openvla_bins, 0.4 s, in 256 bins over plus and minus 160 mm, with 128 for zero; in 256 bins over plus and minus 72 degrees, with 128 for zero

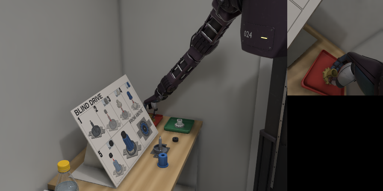R 32 97 1535, 2 93 36, -84 -18 51, 17, tips 12 23 104, 20 52 105, 5 53 105, -8 36 47, -18 35 43. Base. Camera 674, -2 -93 -36

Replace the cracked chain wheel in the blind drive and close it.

128 127 128 128 129 128 69 127 117 130 129 136 130 128 134 129 128 128 128 128 128 128 128 128 128
